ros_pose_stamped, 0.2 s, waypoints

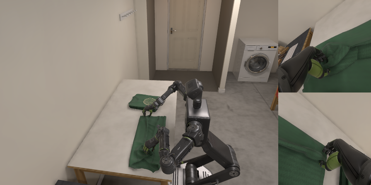R 469 -258 38, 14 0 -99, 99 -1 14, 33, tips 15 23 125, 21 71 125, 4 71 125, -12 71 121, -28 73 109. L 376 214 43, 5 2 -100, -94 -34 -6, 33, tips 15 -23 124, 21 -71 125, 4 -71 125, -12 -71 121, -28 -73 109. Base. Camera 181 1294 1201, 20 -85 -49, -98 -19 -6
right_pose: {position: {x: 0.4688, y: -0.2584, z: 0.0383}, orientation: {x: 0.709, y: 0.702, z: 0.049, w: 0.050}}
right_gripper: {position: 0.0325}
right_thumb: {thumb_x: 0.0147, thumb_y: 0.0234, thumb_z: 0.1247}
right_index: {index_x: 0.0209, index_y: 0.0711, index_z: 0.1255}
right_middle: {middle_x: 0.0037, middle_y: 0.0708, middle_z: 0.1254}
right_ring: {ring_x: -0.0125, ring_y: 0.0711, ring_z: 0.1214}
right_little: {little_x: -0.0277, little_y: 0.0731, little_z: 0.1095}
left_pose: {position: {x: 0.3758, y: 0.2138, z: 0.0433}, orientation: {x: -0.820, y: 0.572, z: -0.015, w: 0.023}}
left_gripper: {position: 0.0328}
left_thumb: {thumb_x: 0.0152, thumb_y: -0.0229, thumb_z: 0.1245}
left_index: {index_x: 0.0208, index_y: -0.0706, index_z: 0.1252}
left_middle: {middle_x: 0.0039, middle_y: -0.0707, middle_z: 0.1252}
left_ring: {ring_x: -0.0125, ring_y: -0.0710, ring_z: 0.1215}
left_little: {little_x: -0.0277, little_y: -0.0734, little_z: 0.1094}
base: {forward: 0.0000, left: 0.0000, turn_left: 0.000}

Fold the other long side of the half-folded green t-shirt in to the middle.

right_pose: {position: {x: 0.4694, y: -0.2586, z: 0.0422}, orientation: {x: 0.709, y: 0.702, z: 0.046, w: 0.046}}
right_gripper: {position: 0.0336}
right_thumb: {thumb_x: 0.0148, thumb_y: 0.0232, thumb_z: 0.1247}
right_index: {index_x: 0.0209, index_y: 0.0712, index_z: 0.1254}
right_middle: {middle_x: 0.0037, middle_y: 0.0709, middle_z: 0.1254}
right_ring: {ring_x: -0.0125, ring_y: 0.0712, ring_z: 0.1214}
right_little: {little_x: -0.0277, little_y: 0.0733, little_z: 0.1095}
left_pose: {position: {x: 0.3768, y: 0.2145, z: 0.0465}, orientation: {x: -0.819, y: 0.573, z: -0.016, w: 0.023}}
left_gripper: {position: 0.0332}
left_thumb: {thumb_x: 0.0153, thumb_y: -0.0223, thumb_z: 0.1246}
left_index: {index_x: 0.0208, index_y: -0.0704, index_z: 0.1252}
left_middle: {middle_x: 0.0040, middle_y: -0.0708, middle_z: 0.1251}
left_ring: {ring_x: -0.0125, ring_y: -0.0711, ring_z: 0.1214}
left_little: {little_x: -0.0279, little_y: -0.0731, little_z: 0.1094}
base: {forward: -0.0001, left: 0.0000, turn_left: 0.000}
